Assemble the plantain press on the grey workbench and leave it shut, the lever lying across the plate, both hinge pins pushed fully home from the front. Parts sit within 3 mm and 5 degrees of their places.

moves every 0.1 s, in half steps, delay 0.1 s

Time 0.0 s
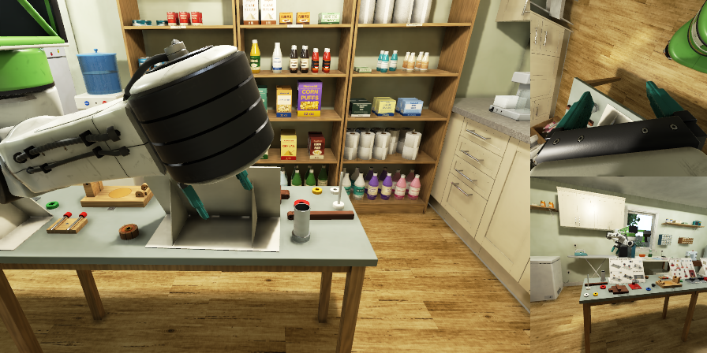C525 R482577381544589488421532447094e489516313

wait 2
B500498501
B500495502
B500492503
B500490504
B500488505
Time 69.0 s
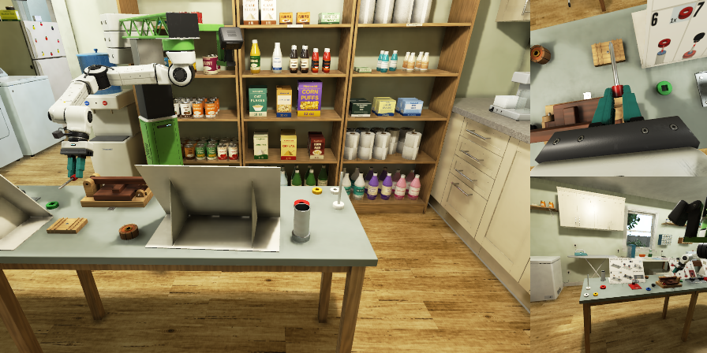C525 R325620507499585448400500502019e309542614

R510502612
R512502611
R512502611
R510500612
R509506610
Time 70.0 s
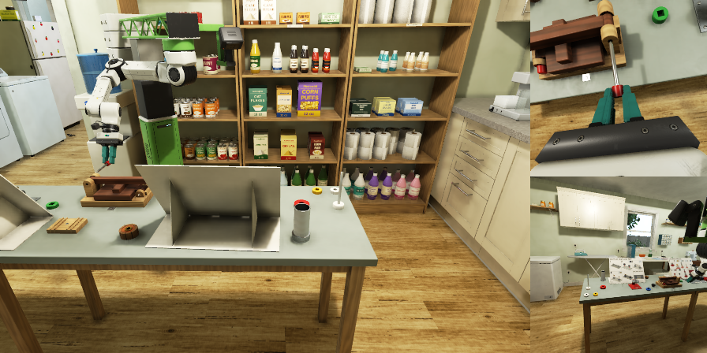C525 R329629552499585448400500502019e313542655

hold
R500500500
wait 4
R503498492
R504498482
R503500476
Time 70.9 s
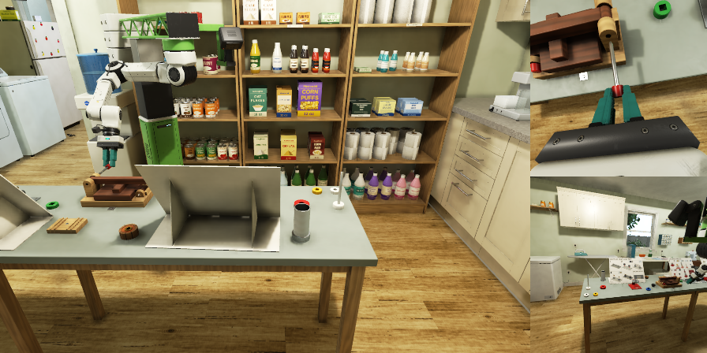C525 R329630551499586448400500502019e312543653

R500500473
R497500468
R499498462
R500498460
R501498457
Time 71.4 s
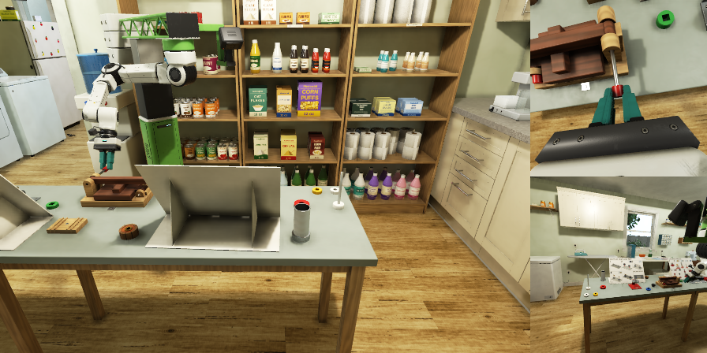C525 R329630543499586448400500502019e310545644

R501500457
R500500460
R500498464
R500498469
R498498474
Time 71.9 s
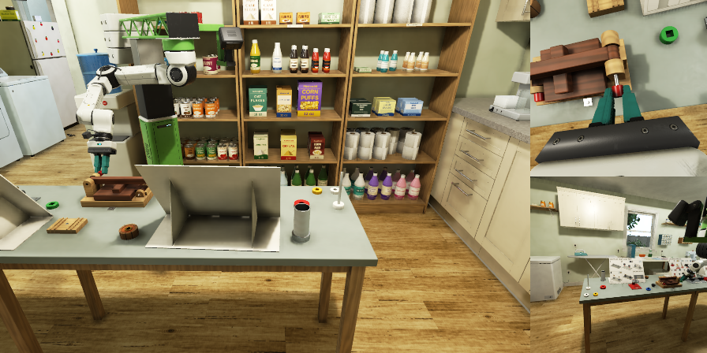C525 R329630532499586448400500502019e309547635

R499500480
hold
hold
R500500500500500500500
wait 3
R500500500500500500517
hold
hold
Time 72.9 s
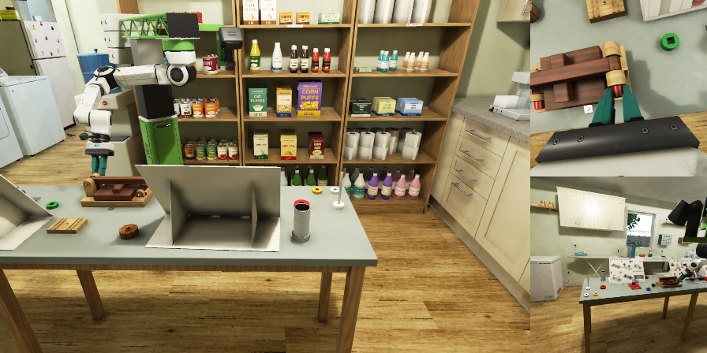C525 R329631529499586449400500502019e309547632

hold
hold
hold
R500498500500500500529
R501486506
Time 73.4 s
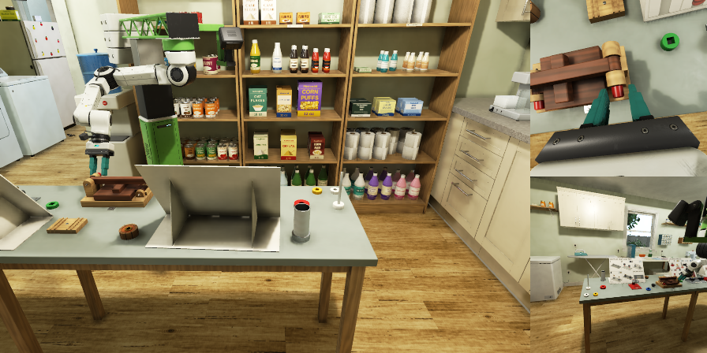C525 R329630529499586449400500502045e309547632

R501470515498500501500
R500452531
R500436545
R499428555
R500430558
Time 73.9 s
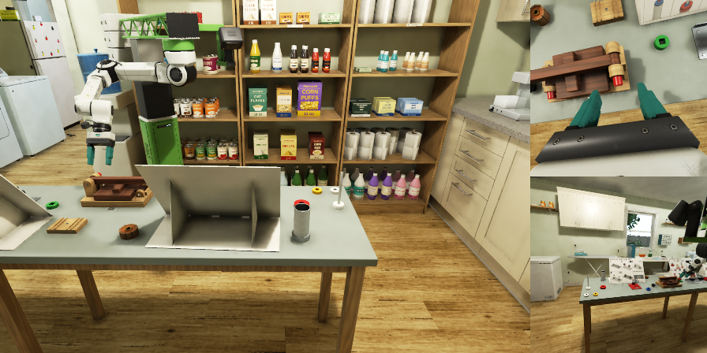C525 R329617538498585448400499502065e310537643

R501444551
R501460538
R501478520
hold
hold
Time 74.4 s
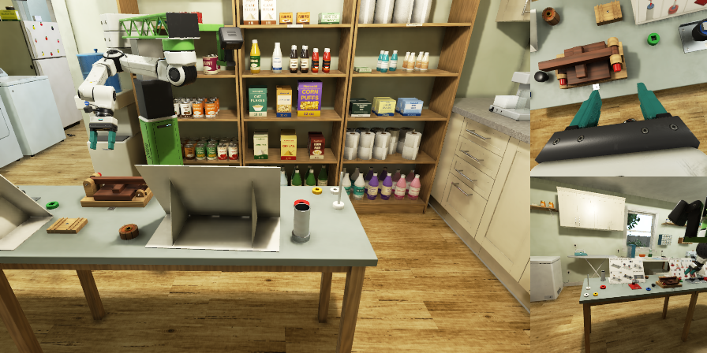C525 R329608547499585448400500502065e313530653

hold
hold
hold
hold
hold
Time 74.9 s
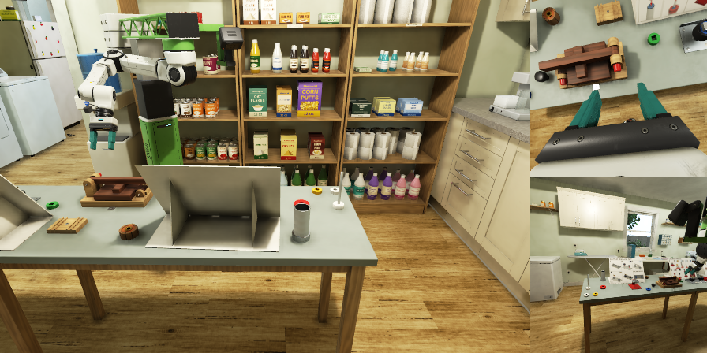C525 R329608547499585448400500502065e313530653

hold
hold
